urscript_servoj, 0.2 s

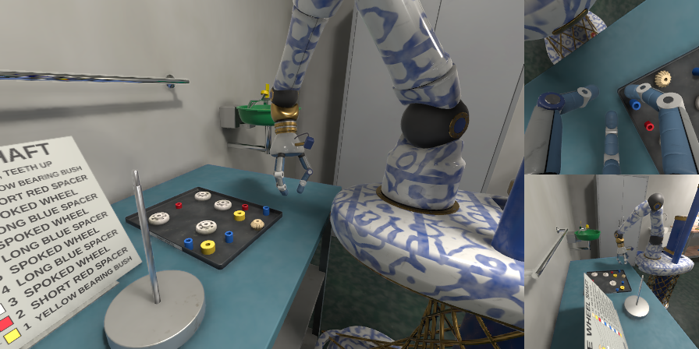R joints -45 34 -60 130 47 59 -77, 350 23 79, -20 24 -95, 88 47 -6, 40, tips 0 -28 146, 24 14 146, -24 14 147. Torso joints 535. Base. Camera 147 603 338, 42 -85 -34, -90 -44 1
servoj([-0.7792, 0.5891, -1.0410, 2.2744, 0.8269, 1.0336, -1.3355])
rq_move(183)
set_thumb([0.000, -0.028, 0.146])
set_index([0.024, 0.014, 0.146])
set_middle([-0.024, 0.014, 0.147])
set_torso([0.535])
set_base([0.000, 0.000, 0.0000])

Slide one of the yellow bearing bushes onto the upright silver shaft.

servoj([-0.9447, 0.5990, -1.1255, 2.2740, 0.8226, 0.9923, -1.3599])
set_index([0.025, 0.014, 0.146])
set_base([0.000, 0.000, 0.0001])
